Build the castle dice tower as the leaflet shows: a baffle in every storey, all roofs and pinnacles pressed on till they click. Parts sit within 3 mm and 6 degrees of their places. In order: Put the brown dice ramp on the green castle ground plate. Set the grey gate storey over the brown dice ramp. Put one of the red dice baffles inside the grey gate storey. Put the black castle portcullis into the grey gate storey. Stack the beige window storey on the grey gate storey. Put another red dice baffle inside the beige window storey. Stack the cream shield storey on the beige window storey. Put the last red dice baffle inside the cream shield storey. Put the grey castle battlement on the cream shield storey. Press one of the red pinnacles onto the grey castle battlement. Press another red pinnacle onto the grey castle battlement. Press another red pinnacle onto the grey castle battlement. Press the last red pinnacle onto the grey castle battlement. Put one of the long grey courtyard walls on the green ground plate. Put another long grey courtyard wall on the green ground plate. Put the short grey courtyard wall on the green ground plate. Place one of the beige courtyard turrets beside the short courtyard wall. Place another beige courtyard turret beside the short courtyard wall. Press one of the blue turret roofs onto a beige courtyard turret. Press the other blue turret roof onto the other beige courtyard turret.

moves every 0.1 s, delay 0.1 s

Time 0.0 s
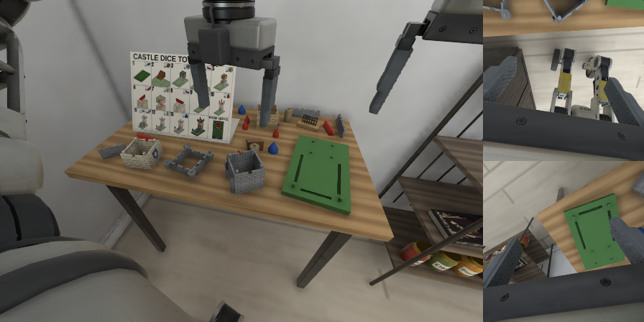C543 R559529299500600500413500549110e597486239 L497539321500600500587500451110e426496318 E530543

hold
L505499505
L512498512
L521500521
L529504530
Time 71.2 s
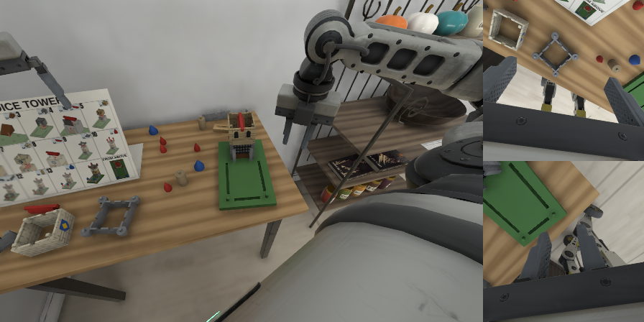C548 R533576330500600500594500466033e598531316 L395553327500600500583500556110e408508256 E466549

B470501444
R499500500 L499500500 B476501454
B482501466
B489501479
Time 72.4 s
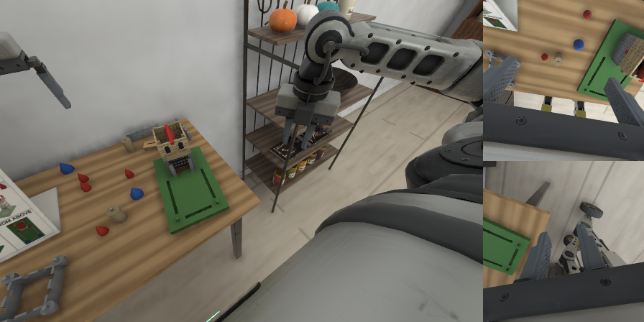C549 R533576330500600500594500466033e601531311 L395554327500600500583500556110e410508253 E466549

R500500499
R499499498 L500498497 B499500499
B499500500
B502500497
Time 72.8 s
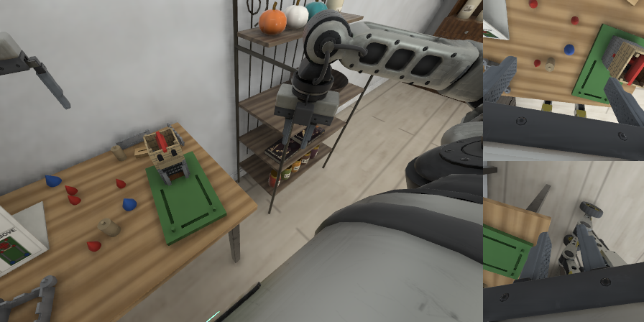C548 R532576330500600500594500466033e601532312 L395553327500600500583500556110e410508257 E466549

B504500496
B505500494
L500500499 B506500493
B506500492
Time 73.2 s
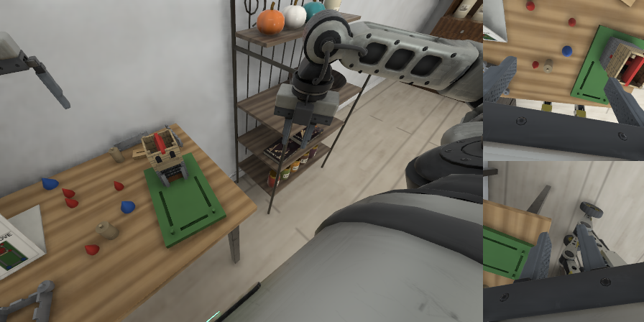C548 R532576330500600500594500466033e601532312 L395553327500600500583500556110e410508256 E466549

B507500492
B508500491
B508500490
B509500489
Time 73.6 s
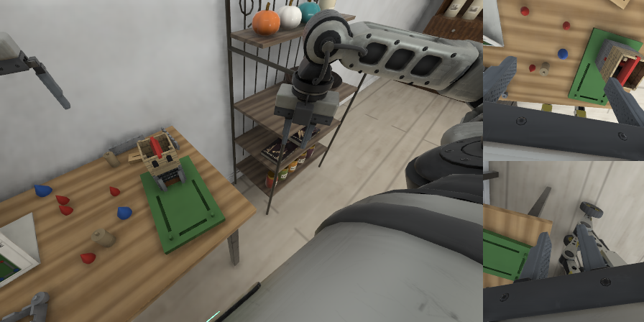C548 R532576330500600500594500466033e601532312 L395554327500600500583500556110e409508256 E466549

B509500488
B510500487
B510500487
B510500487
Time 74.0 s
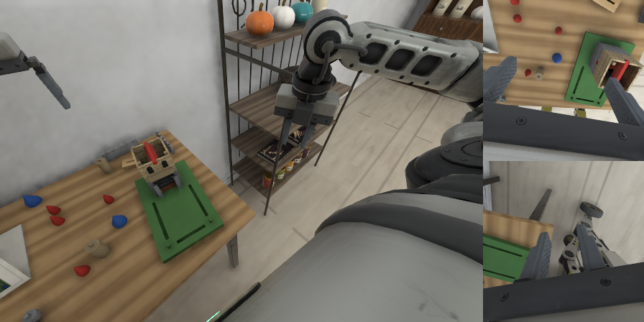C548 R532576330500600500594500466033e601532312 L395554327500600500583500556110e409508256 E466549

B510500487
B511500486
B511499486
B511499487
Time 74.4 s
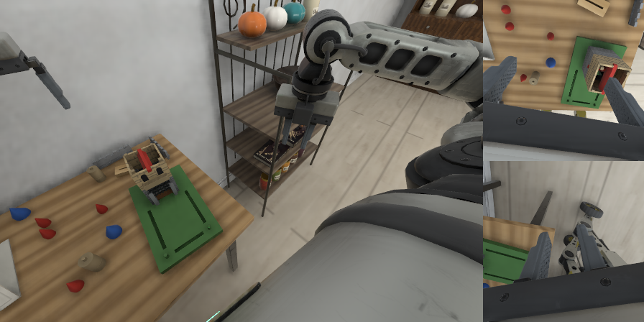C548 R532576330500600500594500466033e601532312 L395554327500600500583500556110e409508256 E466549

B511500487
B510500487
B510500487
B510500487
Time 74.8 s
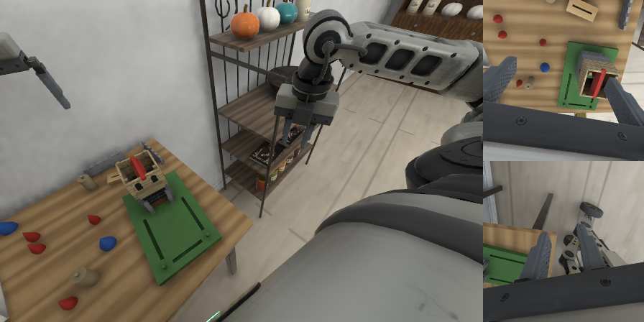C548 R532576330500600500594500466033e601531312 L395554327500600500583500556110e410508256 E466549

B510500488
B509500489
B508500490
B507500490
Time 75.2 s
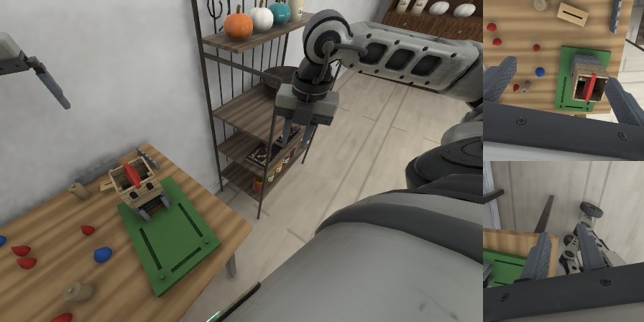C548 R532576330500600500594500466033e601531312 L395554327500600500583500556110e410508256 E466549

B507500491
B506500492
B505500493
B504500494
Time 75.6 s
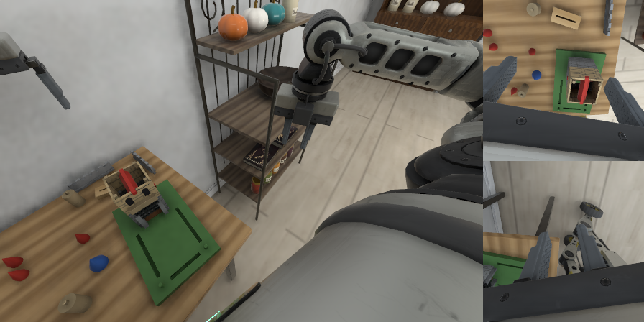C548 R532576330500600500594500466033e601531312 L395554327500600500583500556110e409508256 E466549

B504500496
B503500497
hold
B501500499
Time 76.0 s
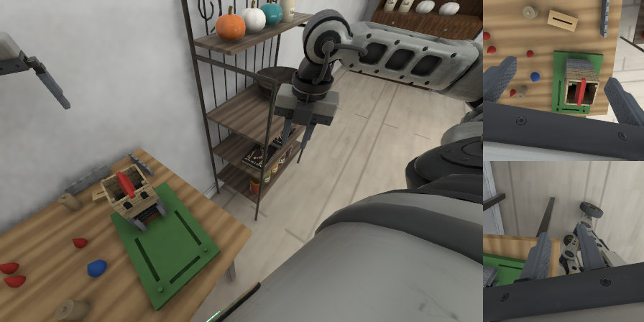C548 R532576330500600500594500466033e601531312 L395554327500600500583500556110e409508256 E466549

hold
hold
hold
hold
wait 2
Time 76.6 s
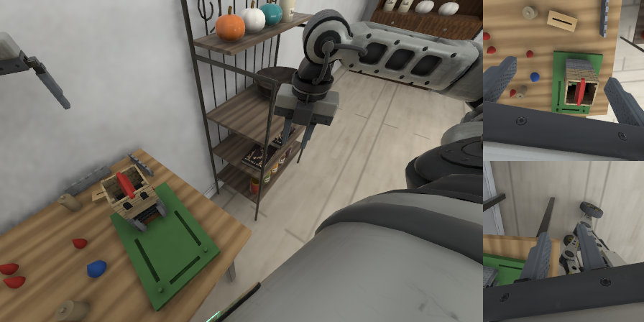C548 R532576330500600500594500466033e601532312 L395554327500600500583500556110e409508257 E466549

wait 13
E503501
E521502
E552504
E587506
E615508
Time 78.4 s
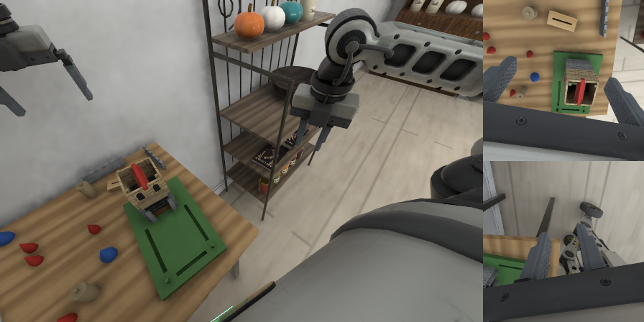C549 R544575325500600500589500455033e611531299 L408553339500600500589500546110e413507268 E473549

E632510
E635510
E622509
E596507
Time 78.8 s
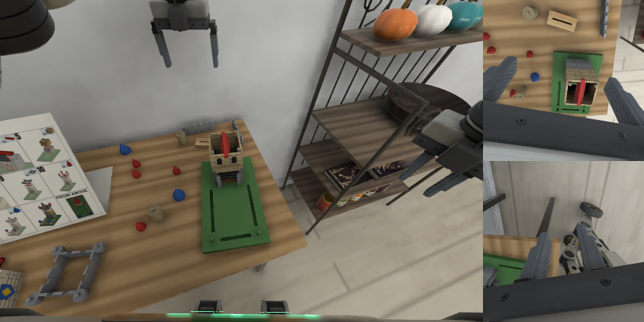C551 R588575289500600500552500415033e631530231 L479553372500600500600500492110e446507309 E505552

E559504
hold
hold
hold
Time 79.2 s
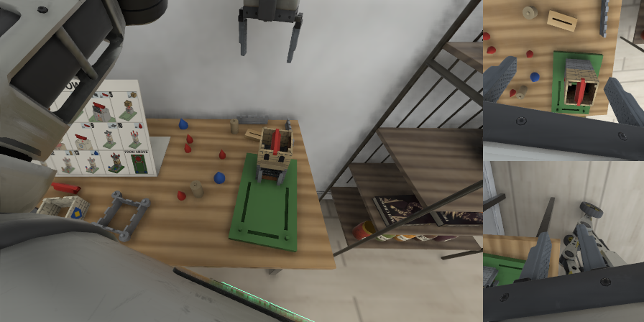C552 R600574264500600500528500404033e626530198 L517552373500600500594500466110e469506320 E520553

hold
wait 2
L490501495500500500496
L478503489
L466507484500498500500
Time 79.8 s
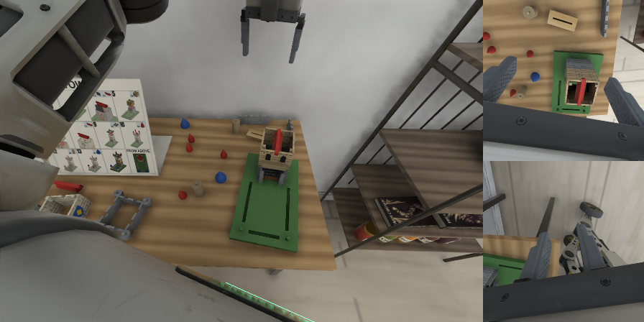C552 R600574263500600500527500404033e626530197 L517552372500600500594500466107e466506321 E520553

L460512479500496500500
L456515476499496500500e440497497
L455516475499496500500e443499492
L455517476499496500500e446502489
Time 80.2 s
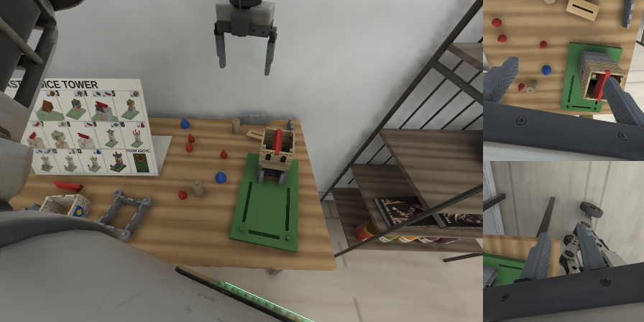C552 R600574263500600500527500404033e626530197 L500557364500600501595500470106e441503322 E520553

L455517476500496500500
L455517476500496500500
L455518476499496500500
L455518476499496501500
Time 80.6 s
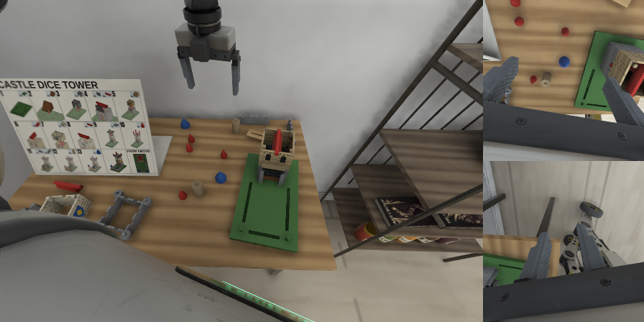C552 R600575263500600500527500404033e626530197 L481565353501600501597500476106e418506316 E520553

L455517476499496501500
L456517477499497500500
L455518477499496500500
L455518476500496501500
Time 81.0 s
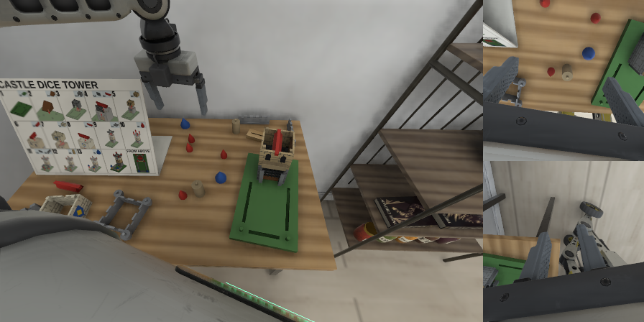C552 R600575263500600500527500404033e626530197 L461572343501600501598500481106e399513305 E520553

L456518476500496501500
L456518477499496500500
L455519477499496500500
L456519477500496501500
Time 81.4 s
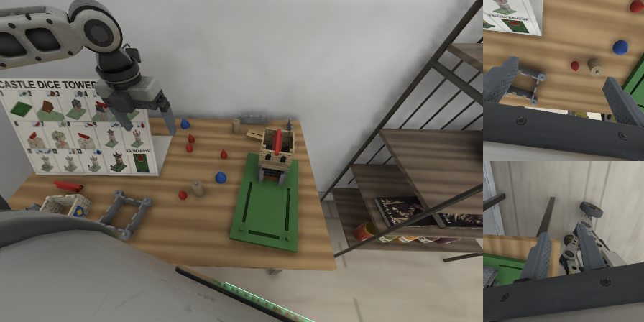C552 R600574263500600500527500404033e626530197 L442580333500600500599500488106e384524288 E520553

L456519476500496501500e483532449
L456518477500496500500e489532449
L456519477499496500500e494530449
L455519476499496501500
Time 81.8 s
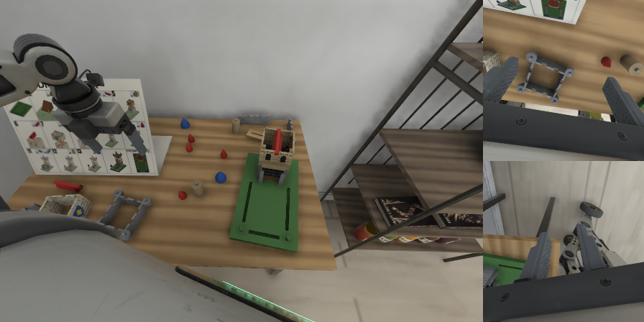C552 R600574263500600500527500404033e626530197 L422588323501600501600499494106e377537266 E520553

L456519477500496501500
L456520477500496501500
L456520477500496500500e507510459
L456520477500496500500e508508462
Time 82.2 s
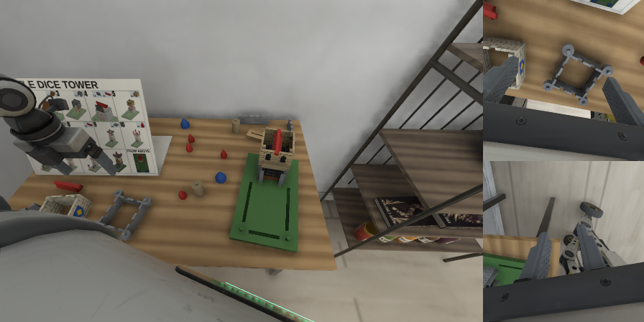C552 R600574263500600500527500404033e626530197 L403597313500600500600500500106e377545245 E520553

L457521477500496501500e509507468
L458521478500496501500
L461522479500497500500
L469520484500498500500
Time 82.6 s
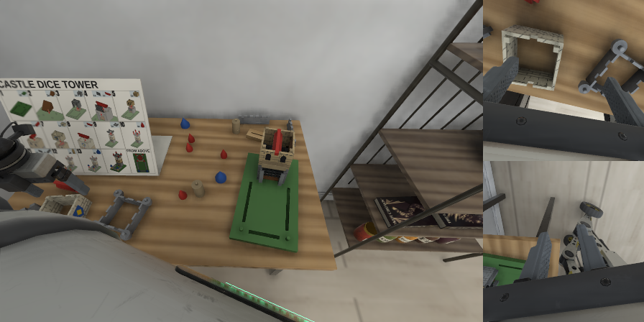C552 R600574263500600500527500404033e626530197 L384606303500600500600500506106e381548230 E520553

L478517489
L489510494
hold
L500500500
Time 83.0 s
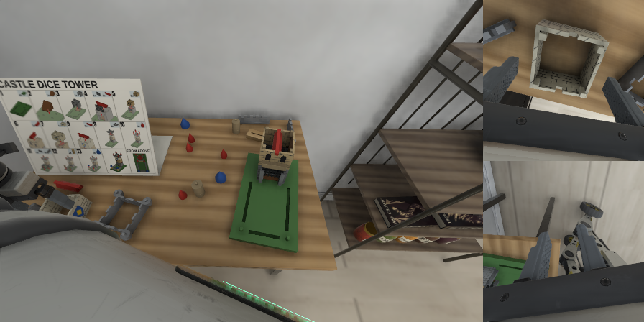C552 R600574263500600500527500404033e626530197 L374613297501600500600499507106e382548226 E520553

hold
hold
hold
L501510501e496492504
L502521502e494489507
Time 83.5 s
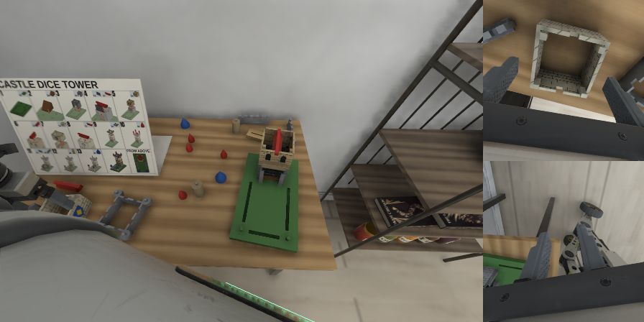C552 R600574263500600500527500404033e626530197 L374614298500600500600500507106e382548226 E520553

L501526501e496495508
L500524501e499503505
L500515500
hold
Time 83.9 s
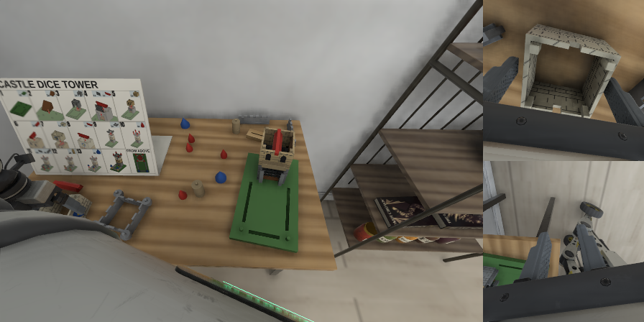C552 R600574263500600500527500404033e626530197 L374624298500600500600500507106e381546229 E520553

hold
L501500500500500501460
L500500500500500501460
L500500500500500500460
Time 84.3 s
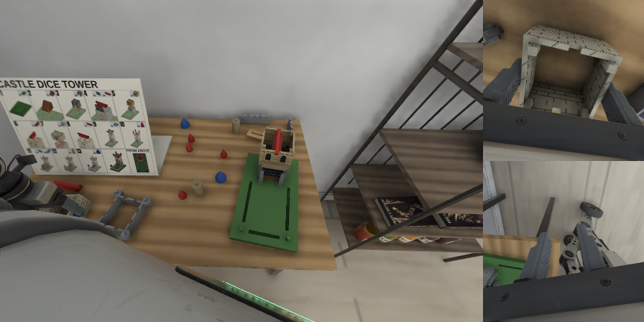C552 R600574263500600500527500404033e626530197 L375624298499600500600501507088e381547229 E520553

L500500500500500500490
L500498500500500500490
L502489501500500500490
L507478502500501500500
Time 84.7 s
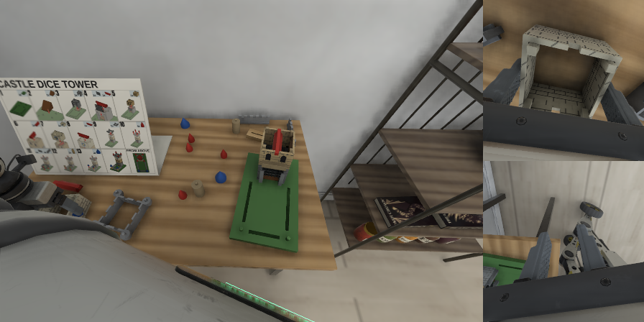C552 R600574263500600500527500404033e626530197 L375623298500600500600500507088e381546229 E520553

L518470505500506500500
L530466508500512500500e498493501
L538467509500515500500e497494506
L541470510500517499500e495493511
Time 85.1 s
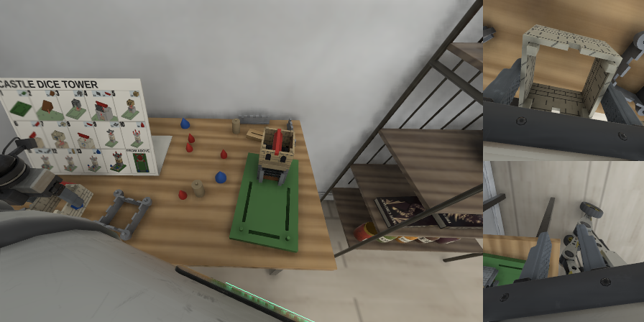C552 R600574263500600500527500404033e626530197 L384610300499600501600501495088e380543229 E520553

L543472511500518499500e494494517
L545474512500518500500e493495523
L545476512500518500500e493495529
L546477512499518499500e493495535
